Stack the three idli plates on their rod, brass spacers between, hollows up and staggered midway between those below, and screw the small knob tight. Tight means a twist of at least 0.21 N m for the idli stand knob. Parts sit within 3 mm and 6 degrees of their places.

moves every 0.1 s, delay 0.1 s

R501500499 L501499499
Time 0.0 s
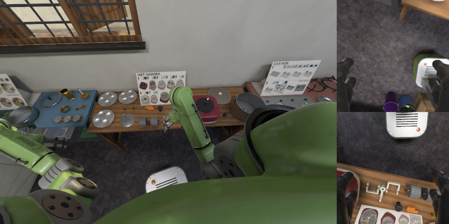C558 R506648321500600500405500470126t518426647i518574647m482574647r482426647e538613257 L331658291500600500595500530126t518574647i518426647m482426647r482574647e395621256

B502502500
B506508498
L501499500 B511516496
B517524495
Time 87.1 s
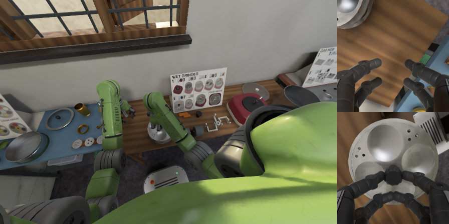C558 R478662328500600500467500406024t519481645i518521646m482505640r482496640e526622272 L428654338500600500419500441037t518526646i518473647m482473647r482527647e437620266

R507502506500559500500e501502502
R508502505500559500500e502501500
R510502503501559500500e503502499
R511502502501558500500e504502497
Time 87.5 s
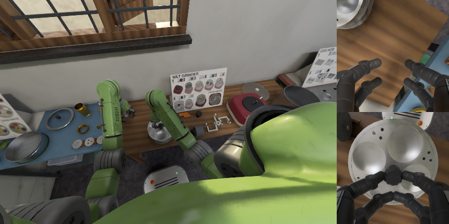C558 R480662331500600500408500461024t519481645i518521646m482505640r482496640e526622273 L429654338501600500419500441037t518526646i518473647m482473647r482527647e438620267

R511502499500558500500e505501496
R511502498500559500500e505500495
R510503495500559500500e506501494
R509502494500559499500e506502493
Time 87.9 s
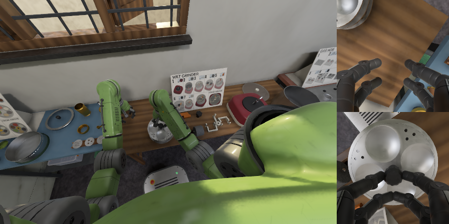C558 R484663331500600500409500541024t519481645i518521646m482505640r482496640e528623271 L429655338501600500419500441037t518526646i518473647m482473647r482527647e438620266

R508502492500559499500e505503493
R507502491500559499500e505505493
R505502490500558499500
R504503490500555499500
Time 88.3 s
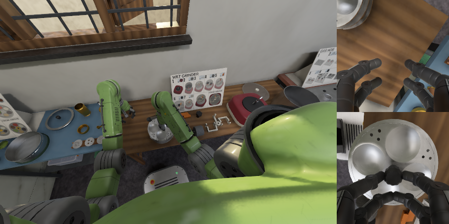C558 R487662328500600500469500595024t519481645i518521646m482505640r482496640e530623268 L429654338501600500419500441037t518526646i518473647m482473647r482527647e438620266

R502502493500536499500
R502502496500515499500
hold
hold
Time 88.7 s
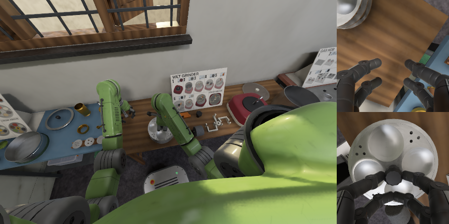C558 R487662325500600500521500598024t519481645i518521646m482505640r482496640e531626267 L429654337501600500419500441037t518526646i518473647m482473647r482527647e438619266

R502501499t500523490i500465483m500481489r500519489
R502500499t500508497i500487496m500493497r500507497
R502499499t500499500i500500501m500501500r500499500
R502499499500496500500t500499500i500501500
R502499502500477500500t500499500i500501500m500501500r500499500
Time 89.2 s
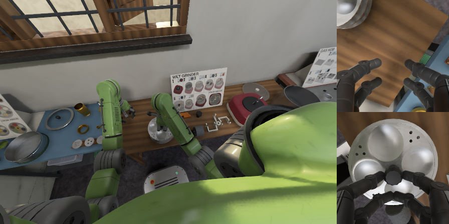C558 R487662325500600500521500598027t519480646i518523646m482507641r482494641e530626267 L429654337501600500419500441037t518526646i518473647m482473647r482527647e438619266

R501499506500456500500t500499500i500501500m500501500r500499500
R499499508500444500500t500495499i500504499m500508501r500492501
R497500507500442500500t500494500i500505499m500514503r500486503
R495500506500441500500t500497501i500504500m500514504r500485504e497487504
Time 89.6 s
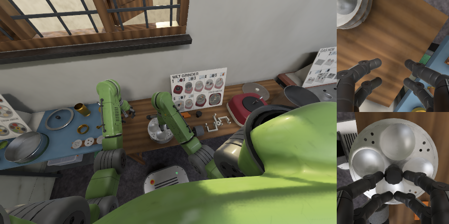C558 R487662328500600500470500595033t519477646i518525646m482510641r482491642e530623268 L429654337500600500419500441037t518526646i518473647m482473647r482527647e438619266

R494499506500441500500t500499501i500500501m500511503r500488503
R493499505500442500500m500507502r500493502
R492500502500442500500r500496501
R491499500501442501500i500499500m500502501
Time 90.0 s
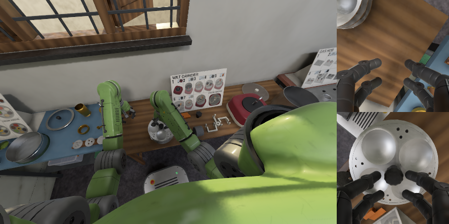C558 R485663330501600500409501542039t519473646i518528647m482524645r482476646e529620270 L429656337501600500419500441037t518526646i518473647m482473647r482527647e438620266

R491499499501442501500r500498501
R492499497500442500500
R493499495500442500500
R494499494500442500500e499498499
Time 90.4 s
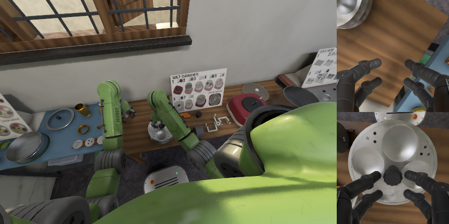C558 R481663330500600500408500462038t519473646i518527647m482527646r482473647e527616270 L429655337501600500419500441037t518526646i518473647m482473647r482527647e438620266

R494499493500442500500e499501499
R495500491500441500500e500502498
R498500491500441500500e502502496
R500500490500442500500e503503495
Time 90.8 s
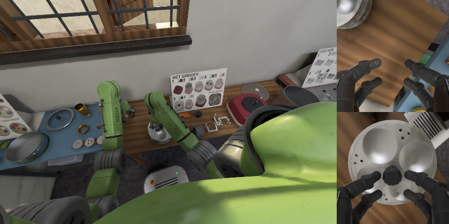C558 R478663328500600500466500406038t519473646i518527647m482527646r482473647e527615270 L429655337501600500419500441037t518526646i518473647m482473647r482527647e438620266

R502499490500442500500e504501495
R503499491500442500500e504501495
R505499492500442500500e505501495
R506500493500442500500e505501495
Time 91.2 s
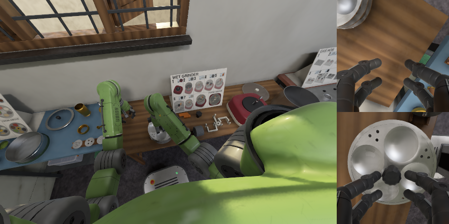C558 R479663324500600500547500411038t519473646i518527647m482527646r482473647e529616267 L429655337501600500419500441037t518526646i518473647m482473647r482527647e438620266

R507500495500441500500e505500495
R508500496500442500500e504501496
R509499498500442500500e504501497
R509499499500442500500e503501498
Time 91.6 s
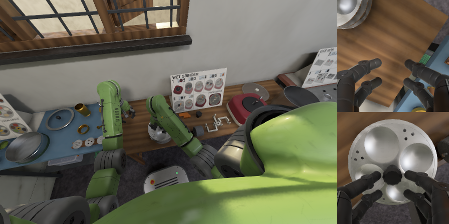C558 R481663322500600500597500475038t519473646i518527647m482527646r482473647e531616265 L429655337501600500419500441037t518526646i518473647m482473647r482527647e438620266

R509499501500441500500e502500499
R508500503500441500500e501500500
R507500504500446500500e500498501
R504500502500465500500e500497501
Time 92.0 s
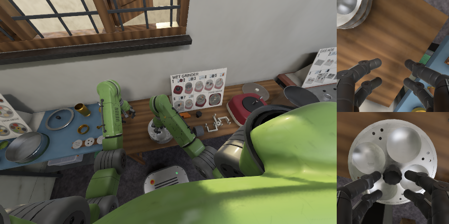C558 R485663323500600500584500554038t519473646i518527647m482527646r482473647e532616264 L429655337501600500419500441037t518526646i518473647m482473647r482527647e438620266

R502499500500486500500
hold
hold
hold
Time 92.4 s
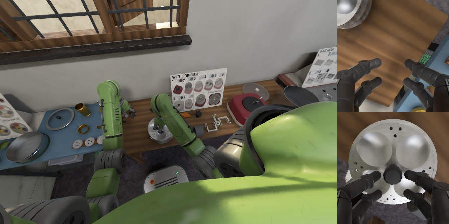C558 R486663324500600500563500578038t519473646i518527647m482527646r482473647e533616264 L429655337501600500419500441037t518526646i518473647m482473647r482527647e438620266

hold
R500500500
R501500500
hold
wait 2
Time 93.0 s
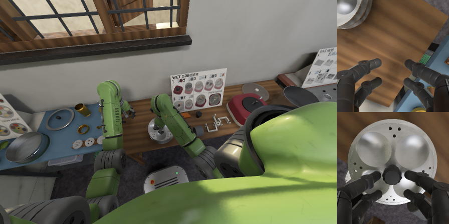C558 R486663324500600500563500577038t519473646i518527647m482527646r482473647e532616264 L429655337501600500419500441037t518526646i518473647m482473647r482527647e438620266

Rt500505500i500494500m500495500r500506500
Rt500511500i500489500m500489500r500511500
Rt500507498i500489497m500489497r500511497
Rt500516494i500476490m500477491r500524490
Rt500526487i500463479m500467481r500534480
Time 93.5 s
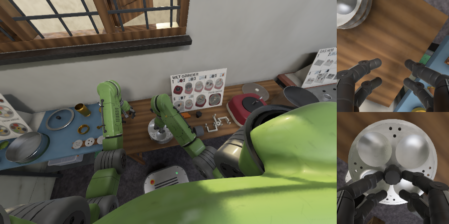C558 R486663324500600500563500577028t519478646i518521647m482516645r482484645e533616264 L429655337501600500419500441037t518526646i518473647m482473647r482527647e438620266

Rt500529485i500460476m500470481r500530481
R499500498500512500500t500532484i500458476m500475485r500525485
R496502495500534500500
R493503494500551500500
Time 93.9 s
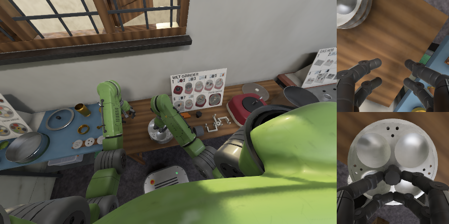C558 R485663323500600500578500563025t519480646i518520646m482505640r482495640e532617264 L429655337501600500419500441037t518526646i518473647m482473647r482527647e438620266

R491503495500557500500
R491502497500558499500
R490502498499559500500
R490502500499559500500
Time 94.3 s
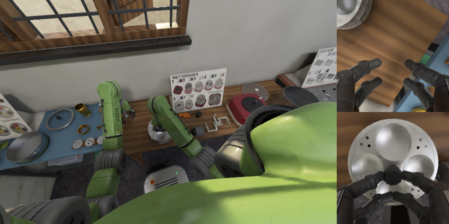C558 R482664322500600500600500497025t519480645i518520646m482505641r482495641e531621266 L428655338500600500419500441037t518526646i518473647m482473647r482527647e438620267

R491502502499559500500e493508508
R492502504499558500500e493504507
R493502505500559500500e493502507
R494502506500559500500e494502507
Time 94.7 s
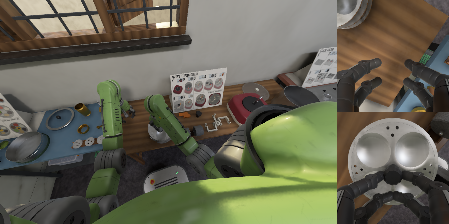C558 R479663324500600500565500424025t519480645i518521646m482505641r482495641e528623268 L428655338500600500419500441037t518526646i518473647m482473647r482527647e438620266

R496503507500559500500e494501507
R497502508499558501500e495501507
R499502508500558501500e496501506
R501502508500559501500e498501505
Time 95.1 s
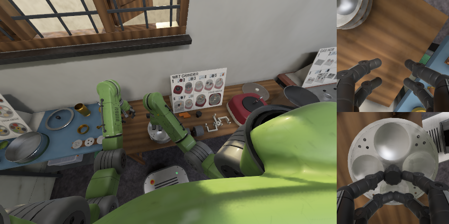C558 R477663328500600500488500401024t519480645i518521646m482505641r482495641e526623271 L428654338500600500419500441037t518526646i518473647m482473647r482527647e437620266

R504502508500559500500e499502504
R506503507500559500500e500503504
R507503505500558500500e501502502
R509502504500558500500e503501500
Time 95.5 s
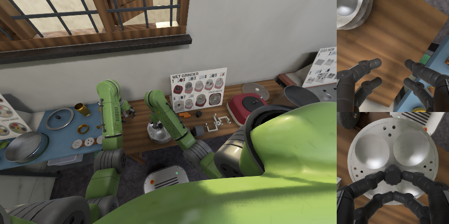C558 R479663331500600500418500442024t519480645i518521646m482505641r482495641e525623273 L428654338500600500419500441037t518526646i518473647m482473647r482527647e438619267

R510502502500559500500e504502499
R510503501500559500500e504502497
R510502499501559500500e505502495
R510502497501559500500e506501494
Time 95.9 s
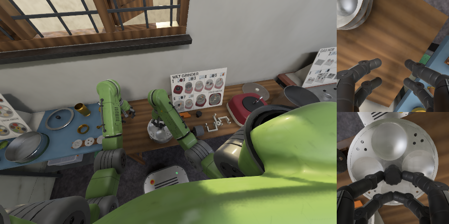C558 R483663332500600500402500521024t519480645i518521646m482505641r482495641e526623273 L429654338501600500419500441037t518526646i518473647m482473647r482527647e438620267

R509503494500559500500e506501493
R508503493500558500500e506501493
R507503492500558500500e505502493
R506502491500559499500e504505494
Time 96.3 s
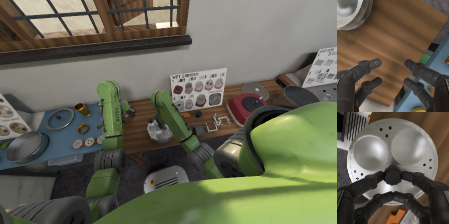C558 R486663330500600500449500586024t519480645i518520646m482505641r482495641e529623270 L429655338501600500419500441037t518526646i518473647m482473647r482527647e438620267

R504502490500559499500
R502503491500546499500
R502503495500525500500
hold
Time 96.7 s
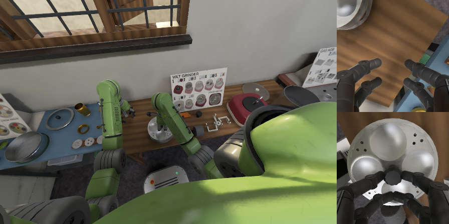C558 R487663326500600500517500598024t519480645i518521646m482505641r482495641e530626268 L429654338501600500419500441037t518526646i518473647m482473647r482527647e438620266

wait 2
R502501499t500516494i500476491m500486493r500513493
R502500499t500501500i500499500m500499500r500501500
R502499499t500499500i500501500m500501500r500499500
R502499499499496499500t500499500i500501500m500501500r500499500
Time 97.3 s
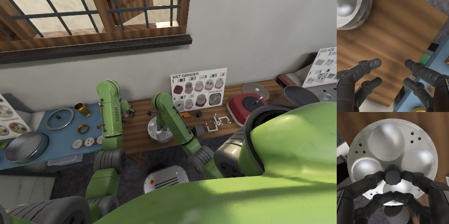C558 R487663326500600500520500598028t519478646i518522646m482506642r482494642e530626268 L429654337501600500419500441037t518526646i518473647m482473647r482527647e438619266

R501499502500477499500t500499499i500501499m500501499r500499499
R500499506500456500500t500498500i500502500m500502500r500498500
R499499507500445500500t500495500i500505500m500512503r500487503
R497499507500443500500i500505500m500515504r500485504
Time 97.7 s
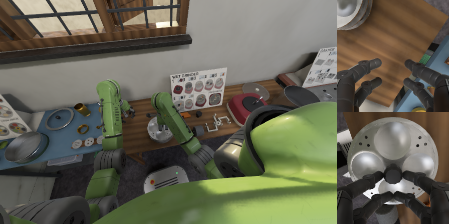C558 R487662327501600500489500599032t519477646i518524646m482508641r482492641e530624268 L429654337501600500419500441037t518526646i518473647m482473647r482527647e438619266

R495500506500442500500t499498501i500502501m500514504r500486504e497488504
R494500506500442500500m500509502r500491502
R493499504500442501500i500499500m500505501
R492499502500443501500m500503501r500497501
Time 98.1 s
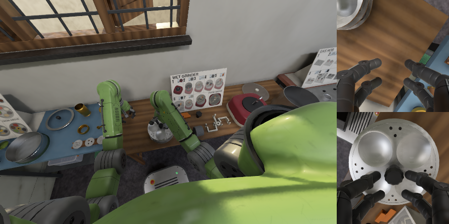C558 R485664331501600500414501551039t518473647i518528647m482524646r482476646e528619270 L429655337501600500419500441037t518526646i518473647m482473647r482527647e438620266

R492499500501443500500r500498501
R491500499501442500500
R491500497500442500500
R492499496500443500500
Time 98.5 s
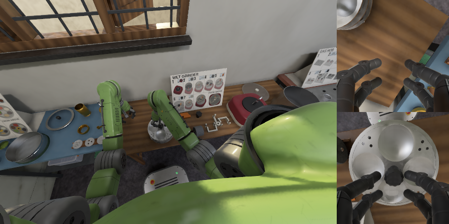C558 R481663331500600500404500472038t518473647i518527646m482527647r482473647e527616271 L429655337501600500419500441037t518526646i518473647m482473647r482527647e438620266

R494499494500443500500e499498499
R495499492500443501500e500501498
R496500491500442501500e501502497
R497499491500442500500e501501497
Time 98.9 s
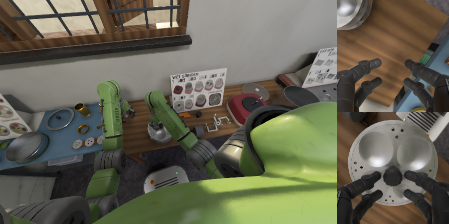C558 R479663329500600500446500416038t518473647i518527646m482527647r482473647e527615270 L429655337501600500419500441037t518526646i518473647m482473647r482527647e438620266

R499500491500443500500e502501497
R501500491500443500500e503501496
R503500491500442500500e504502495
R504499491500442500500e504502495
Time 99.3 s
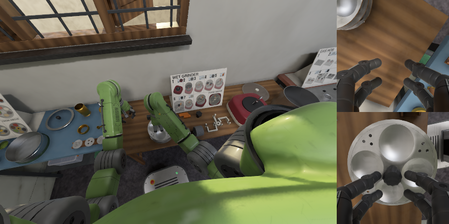C558 R478663326500600500534500406038t518473647i518527646m482527647r482473647e528616268 L429655337501600500419500441037t518526646i518473647m482473647r482527647e438620266

R506499492500443500500e505501495
R507499494500443500500e505501495
R508500496500442500500e504501496
R509500498500442500500e504500496
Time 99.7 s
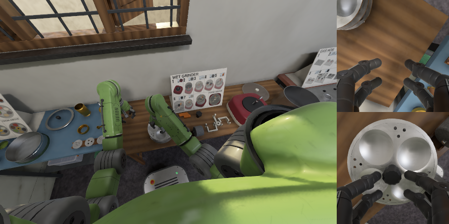C558 R480663323500600500592500461038t518473647i518527646m482527647r482473647e530616266 L429655337501600500419500441037t518526646i518473647m482473647r482527647e438620266

R509499499500442500500e504500497
R508499500500446500500e502501498
R505500500500465500500e501502500
R502500500
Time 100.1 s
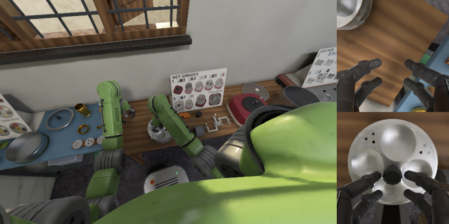C558 R483663323500600499596500530038t518473647i518527646m482527647r482473647e532616265 L429655337501600500419500441037t518526646i518473647m482473647r482527647e438620266

hold
hold
Rt500503500i500497500m500497500r500503500
Rt500509500i500492500m500491500r500509500
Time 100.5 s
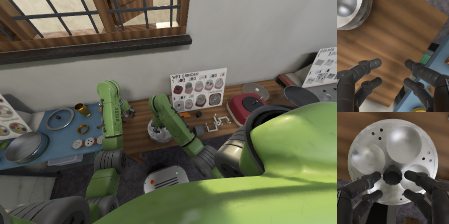C558 R484663323500600499591500541038t518473647i518527646m482527647r482473647e532616265 L429655337501600500419500441037t518526646i518473647m482473647r482527647e438620266

Rt500503499i500496499m500495499r500504499
Rt500512496i500482494m500482494r500518494
Rt500523490i500468485m500469485r500531485
Rt500531485i500459477m500463478r500537478
